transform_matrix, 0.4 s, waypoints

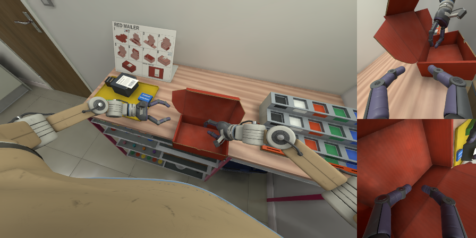R 426 -23 944, 33 58 -75, 37 65 67, 21, tips 0 -19 146, 0 19 147. L 432 187 992, 41 -87 -28, -90 -34 -26, 49, tips 0 33 146, 0 -33 146. Base. Head 17 57. Camera 82 22 1531, 51 16 -84, 29 -96 0
right matrix: -0.868 0.373 0.328 0.426 0.497 0.645 0.580 -0.023 0.005 0.666 -0.745 0.944; gripper: 0.021; thumb: 0.000 -0.019 0.146; index: 0.000 0.019 0.147
left matrix: -0.133 -0.903 0.408 0.432 -0.358 -0.341 -0.869 0.187 0.924 -0.261 -0.278 0.992; gripper: 0.049; thumb: 0.000 0.033 0.146; index: 0.000 -0.033 0.146
base: 0.000 0.000 0.000
head: 0.299 0.999

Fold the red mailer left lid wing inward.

right matrix: -0.865 0.373 0.334 0.434 0.501 0.643 0.579 -0.015 0.002 0.669 -0.743 0.902; gripper: 0.022; thumb: 0.000 -0.020 0.146; index: 0.000 0.019 0.146
left matrix: 0.037 -0.880 0.473 0.461 -0.175 -0.472 -0.864 0.192 0.984 -0.051 -0.171 0.990; thumb: 0.000 0.034 0.146
